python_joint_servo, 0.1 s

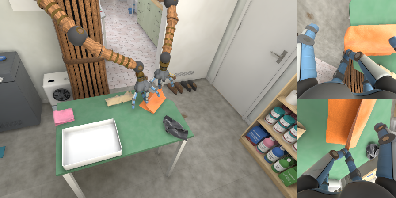R joints -32 56 -97 45 45 -51 87, 545 393 926, 33 18 -93, 92 14 36, 0, tips 0 -9 181, 115 0 177, 0 5 182, -115 0 177. L joints 85 77 -140 97 63 -44 -157, 406 569 924, 0 0 -100, 99 -12 0, 0, tips 0 9 182, 115 0 177, -6 -4 181, -123 0 175. Torso joints 675. Base. Camera 1378 15 1860, -64 30 -70, 34 94 9
right.servo_j([-0.552, 0.975, -1.689, 0.783, 0.778, -0.899, 1.524])
right.gripper.move(0.000)
right.move_thumb(0.000, -0.009, 0.181)
right.move_index(0.115, 0.000, 0.177)
right.move_middle(0.000, 0.005, 0.182)
right.move_ring(-0.115, 0.000, 0.177)
left.servo_j([1.480, 1.344, -2.451, 1.685, 1.101, -0.761, -2.745])
left.gripper.move(0.000)
left.move_thumb(0.000, 0.009, 0.182)
left.move_index(0.115, 0.000, 0.177)
left.move_middle(-0.006, -0.004, 0.181)
left.move_ring(-0.123, 0.000, 0.175)
torso.move(0.675)
base.move(0.000, 0.000, 0.000)

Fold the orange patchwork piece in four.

right.servo_j([-0.570, 0.962, -1.684, 0.758, 0.787, -0.910, 1.509])
right.move_thumb(0.000, 0.012, 0.168)
right.move_middle(0.000, -0.023, 0.165)
right.move_ring(-0.116, 0.000, 0.177)
left.servo_j([1.485, 1.326, -2.468, 1.683, 1.070, -0.754, -2.733])
left.move_thumb(0.000, -0.013, 0.169)
left.move_middle(0.000, 0.023, 0.164)
left.move_ring(-0.129, 0.000, 0.171)
